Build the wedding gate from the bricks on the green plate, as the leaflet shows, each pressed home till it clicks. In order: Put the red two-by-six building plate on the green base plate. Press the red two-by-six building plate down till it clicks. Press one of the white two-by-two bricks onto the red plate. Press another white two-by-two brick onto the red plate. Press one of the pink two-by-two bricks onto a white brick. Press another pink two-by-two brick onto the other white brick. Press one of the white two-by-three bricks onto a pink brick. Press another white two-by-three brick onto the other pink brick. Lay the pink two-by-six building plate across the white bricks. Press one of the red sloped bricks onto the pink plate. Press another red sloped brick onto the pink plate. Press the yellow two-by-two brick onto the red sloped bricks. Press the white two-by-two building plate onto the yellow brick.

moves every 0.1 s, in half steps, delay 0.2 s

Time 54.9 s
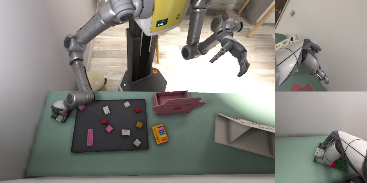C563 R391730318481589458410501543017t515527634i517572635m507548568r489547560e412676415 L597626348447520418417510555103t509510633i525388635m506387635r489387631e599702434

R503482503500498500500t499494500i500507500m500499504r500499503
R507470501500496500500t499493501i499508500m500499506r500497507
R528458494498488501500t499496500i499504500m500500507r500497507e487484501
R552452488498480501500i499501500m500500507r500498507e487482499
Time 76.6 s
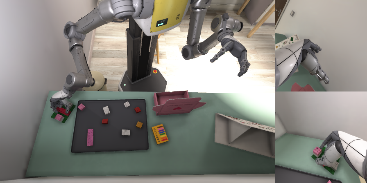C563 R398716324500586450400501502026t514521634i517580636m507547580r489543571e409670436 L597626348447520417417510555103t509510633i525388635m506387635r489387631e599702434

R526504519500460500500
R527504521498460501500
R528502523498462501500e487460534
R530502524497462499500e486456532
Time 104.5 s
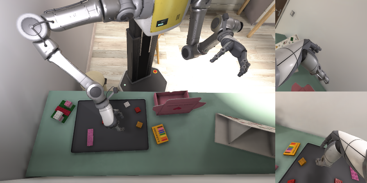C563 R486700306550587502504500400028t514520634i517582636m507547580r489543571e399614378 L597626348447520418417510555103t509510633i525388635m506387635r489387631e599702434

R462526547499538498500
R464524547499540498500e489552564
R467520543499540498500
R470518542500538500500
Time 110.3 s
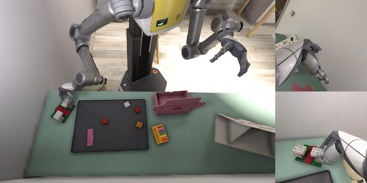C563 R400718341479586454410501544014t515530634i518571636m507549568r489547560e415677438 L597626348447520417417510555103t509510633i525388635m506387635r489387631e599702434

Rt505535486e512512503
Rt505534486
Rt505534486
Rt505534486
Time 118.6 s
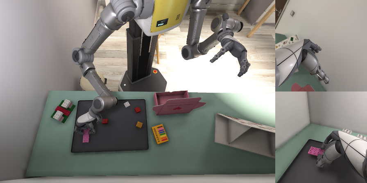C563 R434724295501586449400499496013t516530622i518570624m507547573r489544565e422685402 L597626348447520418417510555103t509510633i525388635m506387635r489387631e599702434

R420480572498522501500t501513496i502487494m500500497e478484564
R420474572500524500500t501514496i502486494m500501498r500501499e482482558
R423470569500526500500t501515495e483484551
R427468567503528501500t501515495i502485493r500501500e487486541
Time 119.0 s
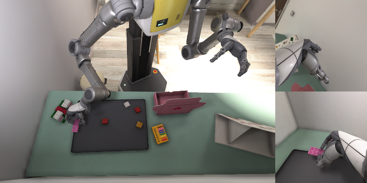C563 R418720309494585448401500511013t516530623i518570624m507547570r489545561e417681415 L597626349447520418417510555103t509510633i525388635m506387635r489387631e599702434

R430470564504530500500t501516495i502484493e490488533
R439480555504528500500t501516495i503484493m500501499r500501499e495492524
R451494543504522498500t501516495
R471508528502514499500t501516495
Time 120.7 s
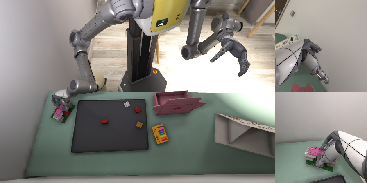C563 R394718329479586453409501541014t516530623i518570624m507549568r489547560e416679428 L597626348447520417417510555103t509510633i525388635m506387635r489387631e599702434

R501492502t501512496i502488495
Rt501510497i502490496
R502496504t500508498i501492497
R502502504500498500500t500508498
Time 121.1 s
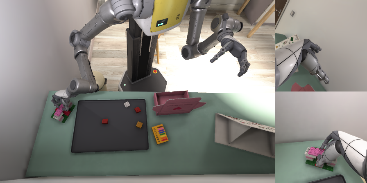C563 R395717329479586453409501541014t516530623i518570624m507549568r489547560e416680428 L597626348447520418417510555103t509510633i525388635m506387635r489387631e599702434

R502504504t500508498
Rt500508497
R501502502t500508498
Rt501510497i502491496e496496500
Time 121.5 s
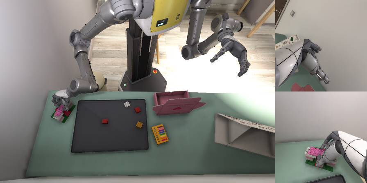C563 R395718329480586453409501540014t516529623i518570624m507549568r489547560e416679428 L597626349447520417417510555103t509510633i525388635m506387635r489387631e599702434

Rt500511497i502489496
Rt500513496i502488495
R501502502t501516495i503484493
R501508502t502524491i504477488m500499501r500500501
R501516502t502526490i504476487
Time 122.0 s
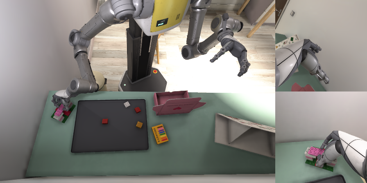C563 R395718329480586453409501541014t516529623i518570624m507549568r489547560e415679428 L597626349447520417417510555103t509510633i525388635m506387635r489387631e599702434

R499522503t502526490i502476487
R501524502t502525490m500500499r500500499
R499528503t503525491i498476487
R502532504t502525491
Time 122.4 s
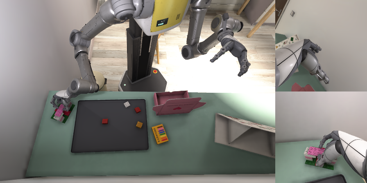C563 R395719329479586453409501541012t516530622i525569624m507548569r489547561e416680428 L598626349447520417417510555103t509510633i525388635m506387635r489387631e599702434

Rt503525492
Rt503526492
Rt503526492
Rt503525492
R501526502t502519495i503481492
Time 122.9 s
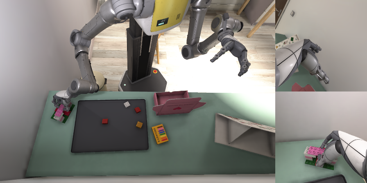C563 R395719329480586453408501540013t516530621i519570623m507548567r489547560e416680428 L598626349447520417417510555103t509510633i525388635m506387635r489387631e599702434

R501512502t501507499i501493498
R501500502t500499500i499500500e496498502
R501494502i499500500e496496502
R501492502t500498500i499500500e498496501
R502492504i500501500e500498500
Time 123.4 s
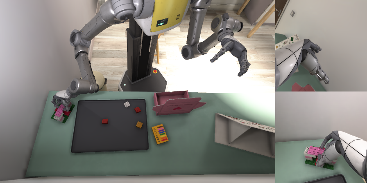C563 R395719329480586453409501540014t516530621i520571624m507548567r489547560e416680428 L597626349447520418417510555103t509510633i525388635m506387635r489387631e599702434

R502492504498500501500t499497500i499503500e498498501
R503486503498498501500t499494500i499508499m500499504r500499503
R505476502498494501500i498507500m500499506r500497506
R512470503500486500500t499496501m500500508r500497508
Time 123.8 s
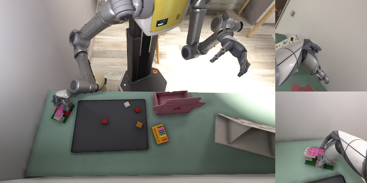C563 R395718329480586453409501540017t516527621i519573624m507548567r489547560e415679429 L597626349447520417417510555103t509510633i525388635m506387635r489387631e599702434

R519470505500480500500m500500507r500498507
R520478506500482500500m500500506r500500505
R517486503500488500500r500500503
Rm499500503
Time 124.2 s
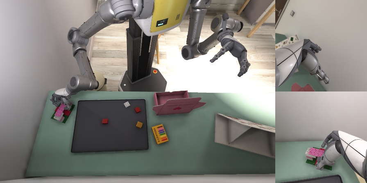C563 R397713329484586451405501532025t515522622i517579624m507547576r489543568e413676431 L597626348447520417417510555103t509510633i525388635m506387635r489387631e599702434

hold
R501498502m500500501
Rr500500501
hold
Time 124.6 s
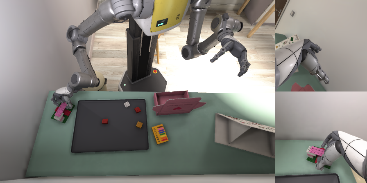C563 R399712329486586451404501527026t515522622i517579624m506547580r489543571e412675432 L597626348447520417417510555103t509510633i525388635m506387635r489387631e599702434

Rt500498503i499504504
Rt497490509i498515510
Rt495478512i498525511
Rt495474508i500526506
Rt496479502i501514501
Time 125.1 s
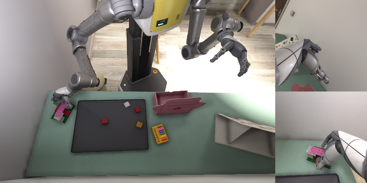C563 R399712329486586451404501527031t514519626i516585629m507547580r489543572e413675432 L597626348447520417417510555103t509510633i525388635m506387635r489387631e599702434

Ri501507499
Rt499495498
Rt500498499
Rt500503500i500498500
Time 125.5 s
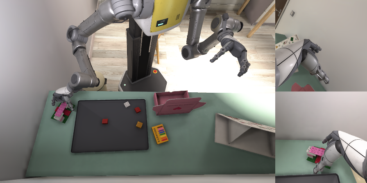C563 R399712329486586451404501527071t509492634i516610635m507547580r489543572e413675432 L597626348447520417417510555103t509510633i525388635m506387635r489387631e599702434

R503498503500494500500t501506501i500495501e493490505
R510496502500488500500t501509501i500493501e490484511
R521492504500480500500t502510500i500493499e488480518
R534490503500474500500t502511500e488480523
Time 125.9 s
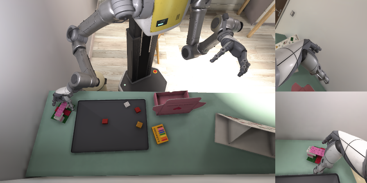C563 R399712329487586451403501526067t509494633i516606636m507547580r489543572e412675433 L597626348447520417417510555103t509510633i525388635m506387635r489387631e599702434

R548490501500466500500t502511500i500498498e485476526
R557490501499462498500t502511500i500497499e485472524
R562490501499460498500t502511500i500493500e483470525
R564490502500458500500t502510500i500490500e483470521
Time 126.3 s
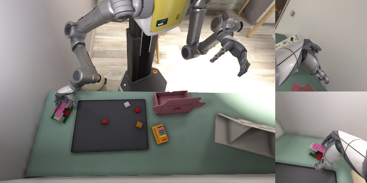C563 R406711329496586449400500509050t511506634i516598635m507547580r489543572e410670437 L597626349447520417417510555103t509510633i525388635m506387635r489387631e599702434

R564492502498458501500t500503500i500489500e486472517
R566492501499458498500t500502500i500490500e486472513
R566494501499458498500t500501500i500495500e486472508
R566498501500458500500t500501500i500497500e485472505
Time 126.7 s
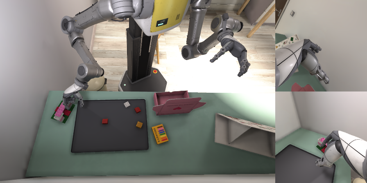C563 R420709329510586450402500480034t513518634i516588635m507547580r489543572e406665441 L597626348447520417417510555103t509510633i525388635m506387635r489387631e599702434

R567502503500460500500t500501500e486474502
R567504503499460498500i501496500e487476499
R568506505499460498500t500509499i501488498m500500498r500500498e488480497
R567510508500458500500t500501500i499500500m499500500r501500500e488480492
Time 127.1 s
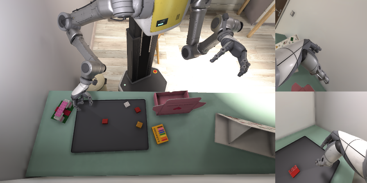C563 R434709329524586456412500453030t513519634i516582635m507547580r489543572e404659441 L597626348447520417417510555103t509510633i525388635m506387635r489387631e599702434

R568510505500458500500i499503500e487482486
R568512505499458498500m500500501r500500501e487484481
R568514505499458498500e487484475
R567514508500460500500i500501500e487484471
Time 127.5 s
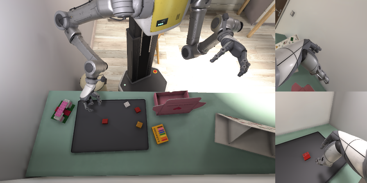C563 R448711330535587464429500430026t514522634i516579635m506547580r490543571e401656440 L597626348447520417417510555103t509510633i525388635m506387635r489387631e599702434

R566514506500460500500e486486464
R566514506499458498500e489486459
R568512505499458498500e487484451
R568510505500458500500
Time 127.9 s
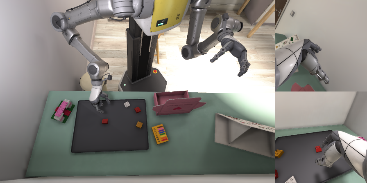C563 R462715331544587476451500413028t514520634i516581635m507547580r489543571e399653434 L597626348447520417417510555103t509510633i525388635m506387635r489387631e599702434

R568510505500460500500
R567508503500460500500
R567506503500460500500
R566504501500458500500
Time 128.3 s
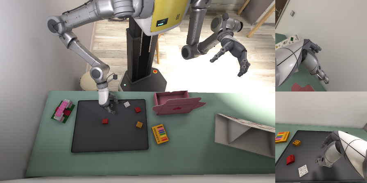C563 R476718333549587489478500402028t514520634i516582635m507547580r489543571e397651423 L597626348447520417417510555103t509510633i525388635m506387635r489387631e599702434

R566504501499458498500
R568504501499458498500
R569504502500460500500
R564504502500462500500
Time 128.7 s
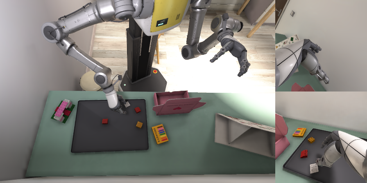C563 R490719334550587503507500400028t514520634i516582635m507547580r489543571e397648408 L597626348447520417417510555103t509510633i525388635m506387635r489387631e599702434

R555506502500466500500
R546508500500472500500
R532510499500480500500
R520510500500488500500
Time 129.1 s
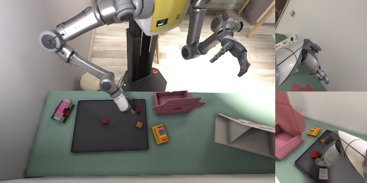C563 R503721335547587516533500406028t514520634i516582635m507547580r489543571e399646391 L597626348447520417417510555103t509510633i525388635m506387635r489387631e599702434

R510506502500494500500
hold
hold
hold
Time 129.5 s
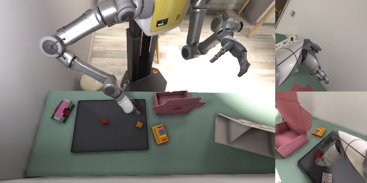C563 R507723335545587521542500409028t514520634i516582635m507547580r489543571e402646384 L597626348447520417417510555103t509510633i525388635m506387635r489387631e599702434

R501512502t500503500i500497500
R500526500500498500500t501505500i500495500
R501532502
R501526502t501504500i500496500
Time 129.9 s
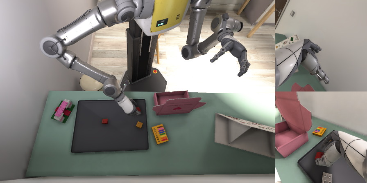C563 R508725335545586521543500410027t514521634i516580635m507547580r489543571e402647384 L597626348447520417417510555103t509510633i525388635m506387635r489387631e599702434

R501518502t501503500i500496500
R501508502t501503500i500496500
Rt501503500i500496500
R501500502t501503500i500495500
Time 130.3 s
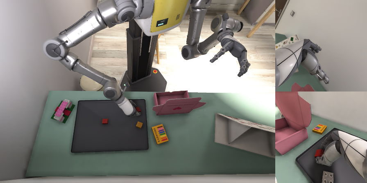C563 R508730334545586522543500410019t515526634i516575635m507547580r489543571e404651385 L597626348447520417417510555103t509510633i525388635m506387635r489387631e599702434

Rt501503500i500495500
Rt500505499i500494499
R499496503t502519495i503482494m500500497r500500497
R497486503498504501500t503531489i505470488e495488498
R493472503500508500500t503534487i505468486m500500496r500500497e492486506
R482462504500518500500t504535487i505468486m500500497r500500497e484488529
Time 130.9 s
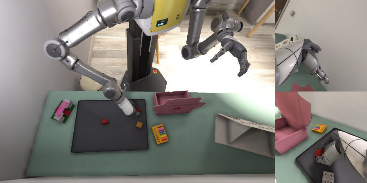C563 R508730334545586522543500410015t515528634i516571635m507547579r489543571e404651385 L597626348447520417417510555103t509510633i525388635m506387635r489387631e599702434

R469458503500526500500t503534487m500500497r500500497
R452464501500534500500t504533487m500500497r500500497
R442470502500538500500t504534487m500500497r500501497
R435478500498540501500t504534487m500500497r500501497
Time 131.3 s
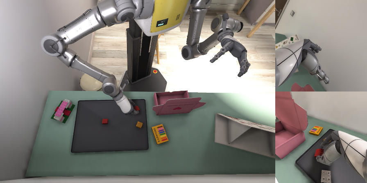C563 R504724334547587516533500405013t515530634i518571635m507547575r489544567e401648390 L597626348447520418417510555103t509510633i525388635m506387635r489387631e599702434

R433484501498540501500t504534487m500500497r500501497
R433490501500540500500t504534487m500500497r500501497
R433492501500540500500t504534487m500500497
R432492499500540500500t504534487m500501498r500501498e504516573
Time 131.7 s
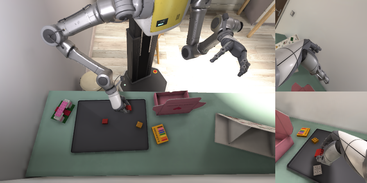C563 R491719333550587503506500400013t515530634i518571635m507547571r489545563e397649407 L597626349447520418417510555103t509510633i525388635m506387635r489387631e599702434

R432492499498540501500t504534487r500502499e507516569
R432494499498542501500t504534487m500501499e509516564
R432494499500542500500t504534487e511518561
R430494500500540500500t504534487e513518555
